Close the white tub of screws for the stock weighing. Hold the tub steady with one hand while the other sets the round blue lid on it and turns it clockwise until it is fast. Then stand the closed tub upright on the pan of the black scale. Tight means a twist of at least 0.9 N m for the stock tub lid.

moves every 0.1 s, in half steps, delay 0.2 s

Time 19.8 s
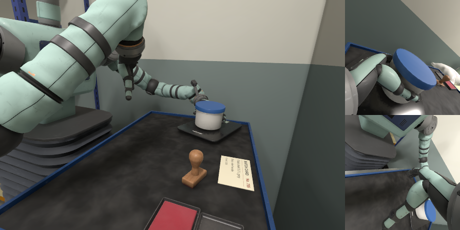C518 R471525367505600501479500598080t513473593i518605594m504606595e431526312 L533554413465524410406488533081t512509603i517406600m503405604e470543508

hold
hold
hold
Lt500484502i499515504m499509501
Lt500499500i499500500m499500500
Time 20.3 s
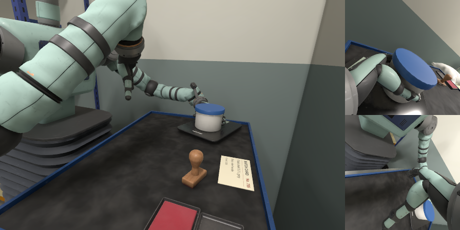C518 R470525367506600501479500598080t513473593i518605594m504606595e431526312 L532555413465524409406489533081t513509603i518406600m504405604e469544508

Lt500501500i500499500m500499500
Lt500502500i500500499m500499499
Lt500501500i500500499m500499499
Lt501500500i499499498m499499498
Lt501505497i499490493m499494494
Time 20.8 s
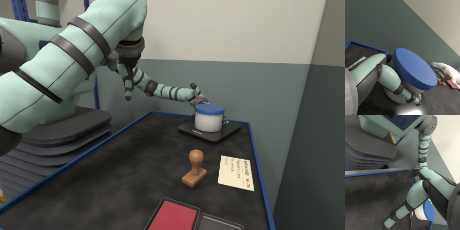C518 R471525367506600501479500598080t513473593i518605594m504606595e431526312 L532555413465524409406489533081t512515601i519403598m505401602e469544508

Lt501513492i498487491m499491491
Lt504517487i499489492m499489489
Lt500510492i500495496m499495495
Lt498502497i500499499m499500500
Li500500501
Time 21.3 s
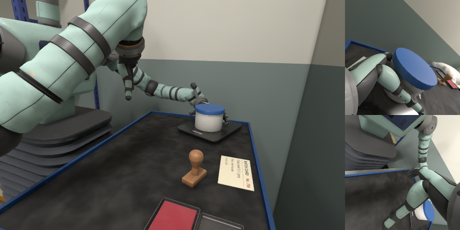C518 R471525367506600501479500598080t513473593i518605594m504606595e431526312 L532555413465524410406488533081t515530591i518390589m503391591e469543508

Lt499498501m500502502
Li500502502
Li500503503
Li500504503
hold
hold
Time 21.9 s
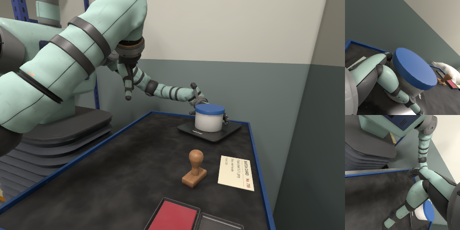C518 R471525367506600501479500598080t513473593i518605594m504606595e431526312 L532555413465524410406488533081t512528592i518392591m503393594e469543508

L499496504
L503492514
L507486527
L514482540
L518474551
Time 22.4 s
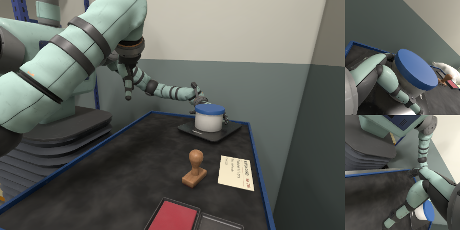C518 R471525367506600501479500598080t513473593i518605594m504606595e431526312 L534554416465524410406488533081t512528592i518394593m503393594e469543509

L521464560
L523456564
L522454562
L516460552
L510472535
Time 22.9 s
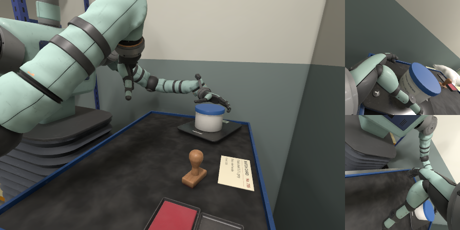C518 R471525367506600501479500598080t513473593i518605594m504606595e431526312 L540545432465524410406488533081t512528592i518394593m503393594e469537515

L504484518
hold
hold
hold
hold
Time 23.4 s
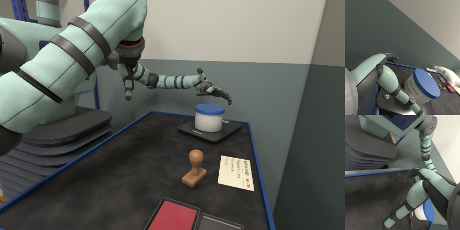C518 R471525367506600501479500598080t513473593i518605594m504606595e431526312 L542542437465524410406488533081t512528592i518394593m503393594e469535517

hold
hold
hold
hold
hold
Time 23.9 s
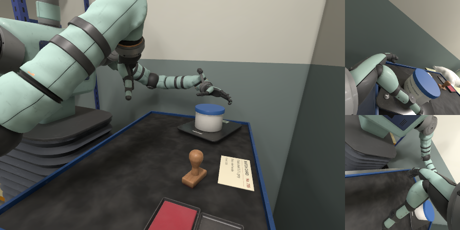C518 R471525367506600501479500598080t513473593i518605594m504606595e431526312 L542542437465524410406488533081t512528592i518394593m503393594e469535517

hold
hold
hold
hold
hold
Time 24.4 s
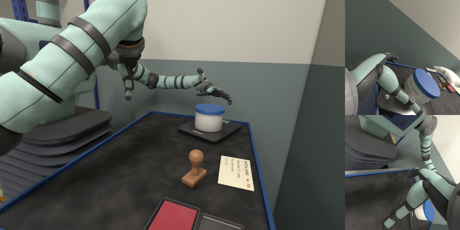C518 R471525367506600501479500598080t513473593i518605594m504606595e431526312 L542542437465524410406488533081t512528592i518394593m503393594e469535517

done
